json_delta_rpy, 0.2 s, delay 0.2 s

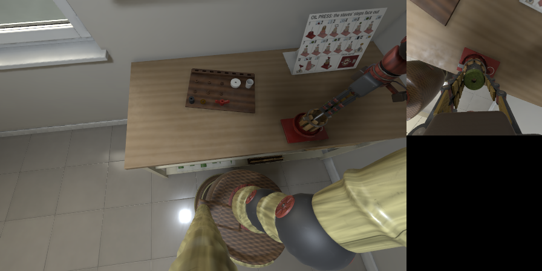R 471 -227 243, 1 0 -100, 71 -71 0, 55. Base. Camera 30 202 779, 35 8 -93, 23 -97 0

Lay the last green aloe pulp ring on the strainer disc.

{"arm": {"position": {"x": 0.8, "y": 1.2, "z": -7.0}, "grip": 0.40}}
